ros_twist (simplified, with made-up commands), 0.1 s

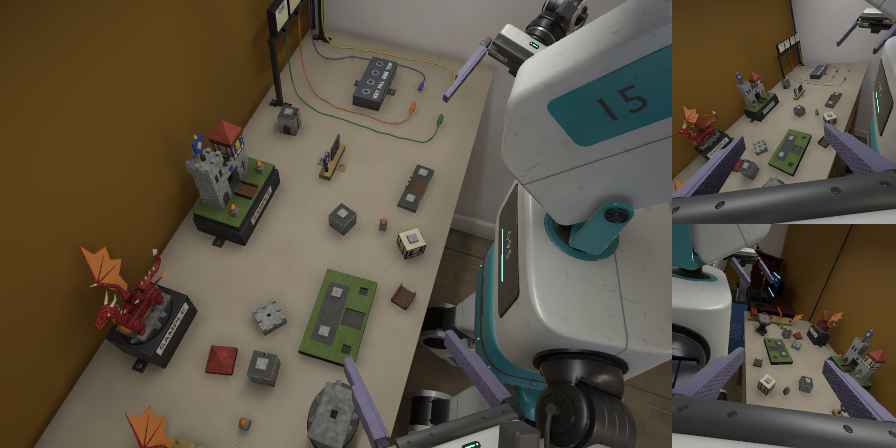R 207 -248 1121, 48 81 -35, 88 -46 15, 128. L 294 222 1139, 46 -75 -47, -88 -47 -11, 128. Base. Camera 343 404 1715, 11 -53 -84, -98 -20 0

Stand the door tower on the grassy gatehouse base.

right_twist: {linear: {x: 0.001, y: -0.001, z: -0.001}, angular: {x: 0.00, y: 0.00, z: 0.00}}
right_gripper: {position: 0.088}
left_twist: {linear: {x: -0.001, y: -0.001, z: -0.001}, angular: {x: 0.00, y: 0.00, z: 0.00}}
left_gripper: {position: 0.128}
cmd_vel: {linear: {x: 0.000, y: 0.000}, angular: {z: 0.00}}
